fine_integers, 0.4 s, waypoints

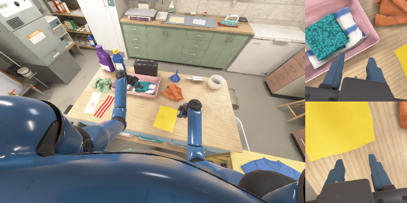R 480 -123 124, 21 17 -96, 96 -22 17, 48. L 636 239 183, 41 -37 -83, -62 -78 4, 44. Base. Camera 98 15 850, 52 11 -85, 21 -98 0
47963,-12299,12373,24151,19600,4224,4798,63628,23892,18282,26530,-9065,7792,4420,0,0,0

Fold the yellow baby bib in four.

47391,-11317,10320,24321,20507,4045,4798,60271,19920,16929,26611,-12867,7495,4408,2,-47,-6
